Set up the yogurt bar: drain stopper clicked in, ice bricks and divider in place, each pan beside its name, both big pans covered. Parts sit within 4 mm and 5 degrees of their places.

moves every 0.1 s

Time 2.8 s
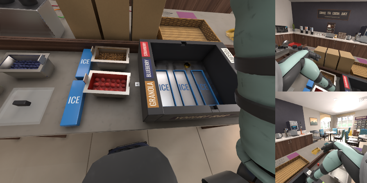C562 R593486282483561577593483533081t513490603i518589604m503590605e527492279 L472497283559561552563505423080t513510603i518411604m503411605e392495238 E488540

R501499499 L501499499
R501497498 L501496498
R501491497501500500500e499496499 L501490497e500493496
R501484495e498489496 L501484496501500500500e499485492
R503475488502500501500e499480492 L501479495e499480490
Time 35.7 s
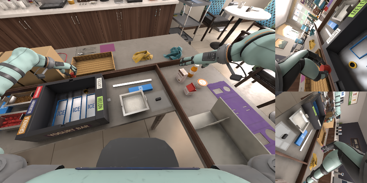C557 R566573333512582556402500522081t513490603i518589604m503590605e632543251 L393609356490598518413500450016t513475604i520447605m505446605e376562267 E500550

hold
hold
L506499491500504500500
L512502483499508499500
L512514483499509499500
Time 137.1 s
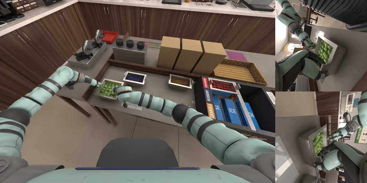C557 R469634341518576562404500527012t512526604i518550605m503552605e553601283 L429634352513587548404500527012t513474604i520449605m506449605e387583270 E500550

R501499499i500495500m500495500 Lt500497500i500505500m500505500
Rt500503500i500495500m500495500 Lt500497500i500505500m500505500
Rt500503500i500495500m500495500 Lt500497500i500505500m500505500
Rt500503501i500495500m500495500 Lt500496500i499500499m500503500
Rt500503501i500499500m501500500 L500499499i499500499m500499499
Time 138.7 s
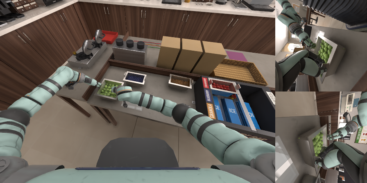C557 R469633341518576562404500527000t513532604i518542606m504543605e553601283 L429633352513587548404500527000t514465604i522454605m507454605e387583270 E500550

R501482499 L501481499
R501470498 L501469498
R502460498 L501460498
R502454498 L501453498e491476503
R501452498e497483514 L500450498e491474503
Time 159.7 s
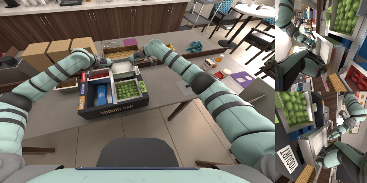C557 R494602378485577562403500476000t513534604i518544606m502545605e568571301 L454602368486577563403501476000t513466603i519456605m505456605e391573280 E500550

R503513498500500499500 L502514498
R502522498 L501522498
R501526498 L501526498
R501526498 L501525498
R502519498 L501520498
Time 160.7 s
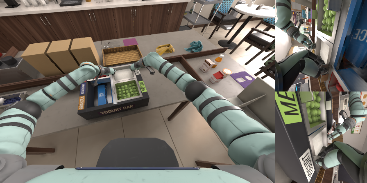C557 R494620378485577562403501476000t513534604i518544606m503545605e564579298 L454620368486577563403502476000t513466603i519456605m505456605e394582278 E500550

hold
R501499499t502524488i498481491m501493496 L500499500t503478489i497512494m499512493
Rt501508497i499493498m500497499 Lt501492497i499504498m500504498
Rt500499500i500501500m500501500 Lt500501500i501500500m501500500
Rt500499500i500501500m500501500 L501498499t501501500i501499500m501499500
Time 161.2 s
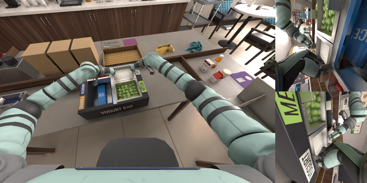C557 R494620378485577562403501476001t513532604i518545606m503546605e563579299 L454620368486576563403502476001t512468604i519454605m506454606e394582279 E500550

Rt500499500i500502500m500502500 Lt501502500i501498500m500499500
Rt501499500i500503500m500502500 Lt501502500i500498500m500498500
Rt501495500i500508499m500505500 Lt500505500i500495500m500494499
R502498498t500494500i501514499m500505500 Li500495500m500493499
Rt500496500i500509498m500504500 Lm500496500
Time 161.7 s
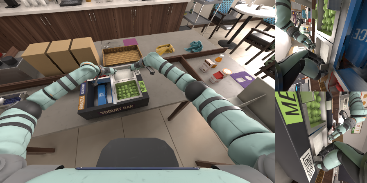C557 R494620378485577562403501476014t513526604i518553605m503551605e563579298 L454620368486577563403502476012t513473604i519449605m506448605e394582278 E500550

Ri500503499
Ri500498500
R500493498 L501493498t500501501
R500486499 L501486499
R501475499i500499500 L501475499
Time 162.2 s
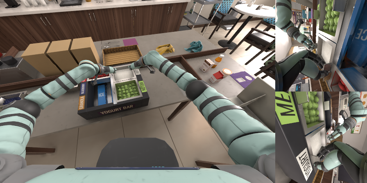C557 R494617378485577562403501476015t513525604i518553605m503552605e564578299 L454618368486576563403502476014t512474604i519448605m506447605e394581279 E500550

R501466498 L501467499
R502468498 L501469499
R501477498 L501477498
R501487499 L501487499
hold
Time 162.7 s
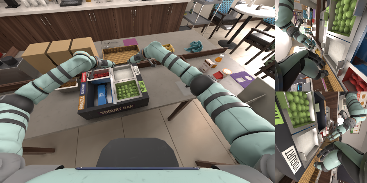C557 R494605378485577562403501476015t513525604i518553605m503552605e567573301 L454605368486577563403502476014t512474605i519448605m506447605e391575281 E500550

L500498499
hold
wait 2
R502498498 L502499498
L503499498
R502499498
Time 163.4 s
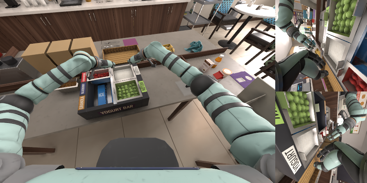C557 R495604378485577562403501476015t513525604i518553605m503552605e567573301 L454605368486577563403502476014t512474605i519448605m506447605e391575281 E500550

hold
hold
hold
B500503501
L501498499 B500510504
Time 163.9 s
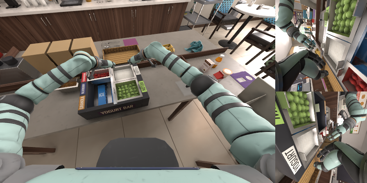C557 R494605378485577562403501476015t513525604i518553605m503552605e567573301 L454605368486576563403501476014t512474605i519448605m506447605e391575281 E500550

B501521509
B501532514
B501542519
B501550522
B501557525
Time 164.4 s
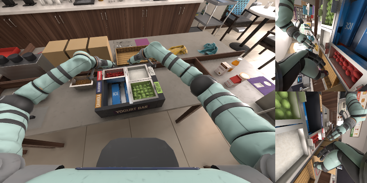C557 R494605378485577562403501476015t513525604i518553605m503552605e566573301 L454605368486577563403501476014t512474605i519448605m506447605e391575280 E500550

B501562527
B501565529
B501565529
B501564528
B502561527
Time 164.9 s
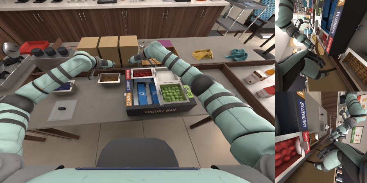C557 R495605378486577562403501476015t513525604i518553605m503552605e573573299 L455605368486577563403502476014t512474605i519448605m506447605e396575281 E500550

B502556525
B501549522
B501541518
B501531514
B500520509
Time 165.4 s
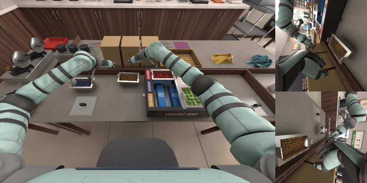C557 R496605378486577562403502476015t513525604i518553605m503552605e570573300 L456605368486577563403502476014t512474605i519448605m506447605e394575281 E500550

B500509504
hold
hold
hold
hold
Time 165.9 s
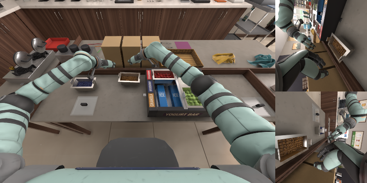C557 R495605378485577562403501476015t513525604i518553605m503552605e567573301 L454605368486577563403501476014t512474605i519448605m506447605e391575281 E500550

hold
hold
hold
hold
hold
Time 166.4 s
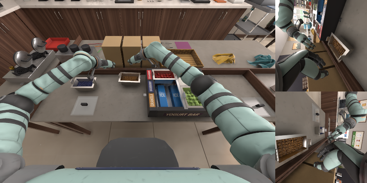C557 R495605378485577562403501476015t513525604i518553605m503552605e568573301 L455605368486577563403502476014t512474605i519448605m506447605e391575281 E500550

R504501497499502500500t500498500i500502500m500503500 L503501501500502500500t500501500i500498500m500499500
R507505495498504500500t500496500i500505500m500505500 L506505503500504500500t500505500i500495500m500495500
R513510494496508500500 L512510507500508501500
R518515492494511500500 L516515510500511501500
R520522491492513500500 L518522511500513501500
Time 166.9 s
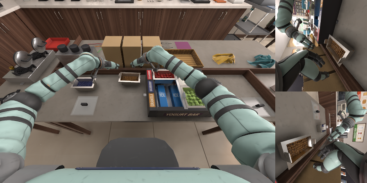C557 R500610376492581559401500487023t513522604i518557605m503557605e573575299 L459610371492577564401501487023t512479605i520443605m506443605e396576284 E500550

R518526492492514500500t500499500 L517525510501513501500
R513525494493512500500 L512524507501511500500
R508520495495508500500 L507520504500509500500
R503511496498504499500 L503511501
R501502498
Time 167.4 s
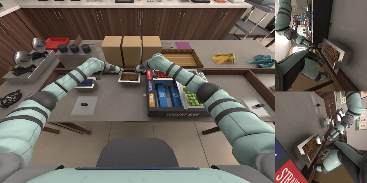C557 R506622373503586550400500506024t513521604i518558605m503557605e576580296 L465622375504577564400500506024t512479605i520443605m506442605e405582287 E500550

R500498499500500500500
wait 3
L500498499
hold
R500498499 L500498499
L500498499
hold
hold
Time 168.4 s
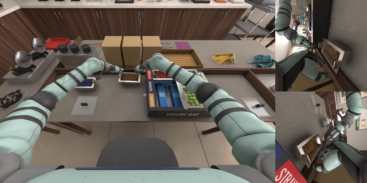C557 R506622373503586550400500506024t513521604i518558605m503557605e575580296 L465622375504577564400500505024t512479605i520443605m506442605e405582287 E500550

R501502499 L500501499
R501505498 L500505499
R500509498 L501509498
R500513498 L501513498
R501517498 L500517498
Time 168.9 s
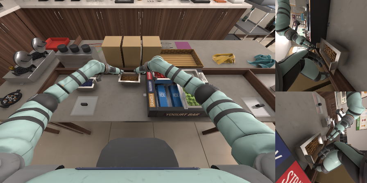C557 R506627373503587550400500506024t513521604i518558605m503557605e574582295 L465627375504577564400500506024t512479605i520443605m506442605e406584287 E500550

R500518499 L500518498
R500514499 L501513499
R501507498 L501507499
R501502498 L501502499
hold
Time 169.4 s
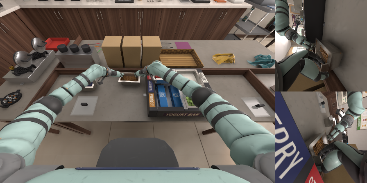C557 R506634373503586550400500506024t513521604i518558605m503557605e572585294 L465634375504577564400500506024t512479605i520443605m506442605e408587286 E500550

hold
Rt500503500i500498500m500497500 Lt500495500i500502500m500503500
Rt500505500i500496500m500495500 Lt500493500i500504500m500505500
Ri500496500m500495500 Lm500505500
Rt500504500i500496500m500495500 Lt500494500i500504500m500505500
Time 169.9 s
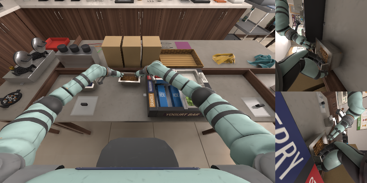C557 R506634373503586550400500506015t513525604i518554605m503552605e572585294 L465634375504577564400500506013t512473605i520446605m506447605e408587286 E500550

Rt500504500i500496500m500495500 Lt500495500i500504500m500505500
Rt500504500i500495500m500495500 Lt500495500i500504500m500506500
Rt500504500i500495500m500495500 Lt500495500i500504501m500506500
Rt500504500i500495500m500495500 Lt500494500i500504501m500506500
Rt500504500i500495500m500495500 Lt500496500i500506500m500501500
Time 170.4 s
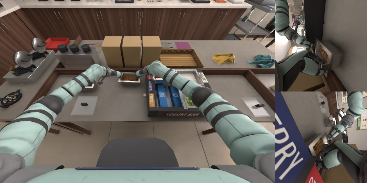C557 R506634373503586550400500506003t513531605i518547605m503546606e572585294 L465634375504577564400500506002t512467605i520452606m506453607e408587286 E500550

Rt499505500i500495500m500500499 Lt500497499i500506499m500502499
Rt500505498i499496499m501497498 L500499499t502485494i499507497m499508495
Rt502517493i499489495m501492496 Lt503474487i497512494m498514492
Rt504527485i498482490m501488494 Lt505466480i496516491m498518489
Rt504530483i498480489m501487494 Lt505467481m497517490
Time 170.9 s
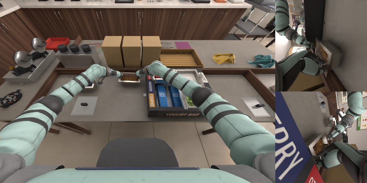C557 R506634373503586550400500506000t513534604i518544605m503545605e572585294 L465634375504577564400500506000t513465605i520454605m506454605e409587286 E500550

Rt504530483 Lt505468481i497515492
Li496515493
R500497499 L501497498
R500493499 L501493498
R500487498 L500487499
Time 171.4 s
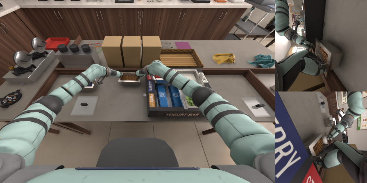C557 R506633373503587550400500505000t513533604i518544605m501544606e572584294 L465633375504577564400500506000t512464604i519454605m506454605e408587286 E500550

R500476498 L501476499
R501465498 L501465498
R501457498 L501457497
R500453498 L501453498
R500453499 L501452499
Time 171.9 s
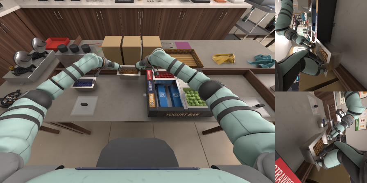C557 R506612373503586550400500505000t513533604i518544605m501544606e577577297 L465612375503577564400500505000t512464604i519454605m506454605e403578288 E500550

R501453499 L501453498500501500500
R501455498 L501455498
R500459498 L501459498
R500470499m503488493 L501470498
R500481499 L501481498
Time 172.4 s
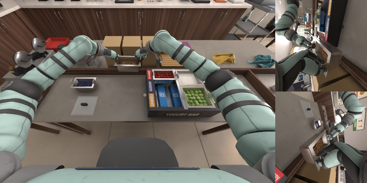C557 R506593373503586550400500505000t513533604i518544605m504544606e579566301 L465593375504577564400500506000t512464604i519454605m506454605e400568290 E500550

R500490499 L501490499
hold
hold
hold
R505498493 L506498493
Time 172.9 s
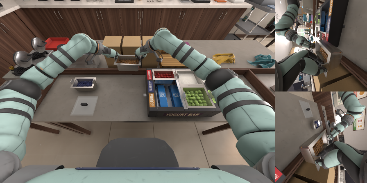C557 R506592373503586550400500505000t514533604i518544605m506544605e579565301 L465592375504577564400500506000t512464604i519454605m506454605e400566291 E500550

R511498488 L512498488
R521499480 L521499480501499500500
R529501472 L529501472
R534501468 L534501467t504469482m498518490
R535501467500499500500 L536501466
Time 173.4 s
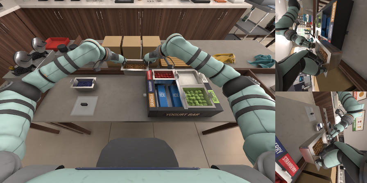C557 R520593360503586551400500505000t514533604i518544605m506544605e594567294 L478593362503576565400500505000t512465604i519454605m506454606e399568290 E500550

R535502467 L536501466500499500500
R535502466 L536502465
R535502466499499500500 L536502465
R535502466 L536501466
R535502466 L536501466500499500500
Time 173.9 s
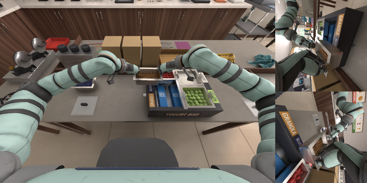C557 R539594342502586551400500504000t514533604i518543605m506544605e615567277 L498595344502576565400500504000t512465605i519455605m506455606e405572293 E500550

R535502466500499500500 L536501466
R535502466 L535502466
R534502466 L535502465
R534504467499499499500t504531482i498482490 L535504466500499500500
R533506467 L534506467t504467481i498513494
